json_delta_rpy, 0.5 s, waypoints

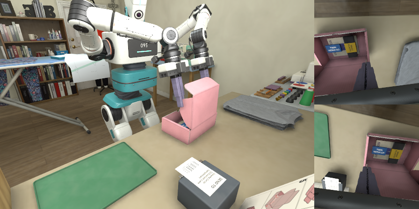R 542 -118 947, 30 2 -95, -5 100 0, 2. L 528 88 946, 30 3 -95, -11 99 0, 2. Base. Camera 944 -595 1213, -69 60 -40, 66 75 0

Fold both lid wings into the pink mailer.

{"right": {"position": {"x": -35.0, "y": -2.7, "z": -39.5}, "rotation": {"roll": 2.5, "pitch": -26.1, "yaw": -3.2}, "grip": 0.00}, "left": {"position": {"x": -35.8, "y": -3.0, "z": -40.2}, "rotation": {"roll": 1.5, "pitch": -26.3, "yaw": 2.3}, "grip": 0.00}}
